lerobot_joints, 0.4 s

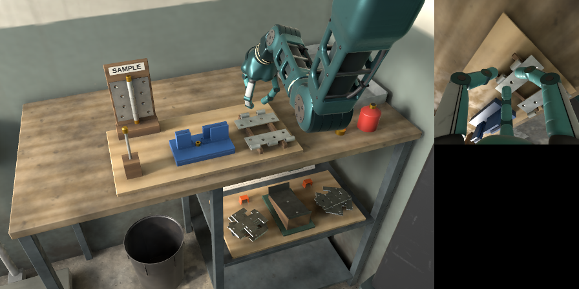R joints 26 14 85 19 -55 154, 523 -174 82, 14 -2 -99, -99 8 -14, 34, tips 0 -26 153, 22 13 152, -22 13 152. Torso joints 834. Base. Camera -194 428 698, 64 -42 -64, -56 -83 -2
{"j1.pos": 25.8, "j2.pos": 13.9, "j3.pos": 85.0, "j4.pos": 19.1, "j5.pos": -54.7, "j6.pos": 153.7, "grip.pos": 23, "thumb_x.pos": 0.0, "thumb_y.pos": -25.8, "thumb_z.pos": 152.5, "index_x.pos": 21.8, "index_y.pos": 12.6, "index_z.pos": 152.3, "middle_x.pos": -21.7, "middle_y.pos": 12.5, "middle_z.pos": 152.4, "t1.pos": 833.7, "forward.pos": 0.0, "left.pos": 0.0, "turn_left.pos": 0.0}

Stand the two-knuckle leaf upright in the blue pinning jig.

{"j1.pos": 25.7, "j2.pos": 14.7, "j3.pos": 81.0, "j4.pos": 10.9, "j5.pos": -48.5, "j6.pos": 165.5, "grip.pos": 23, "thumb_x.pos": 0.0, "thumb_y.pos": -25.7, "thumb_z.pos": 152.6, "index_x.pos": 22.2, "index_y.pos": 12.9, "index_z.pos": 152.2, "middle_x.pos": -22.1, "middle_y.pos": 12.8, "middle_z.pos": 152.3, "t1.pos": 833.7, "forward.pos": 0.0, "left.pos": 0.0, "turn_left.pos": 0.0}
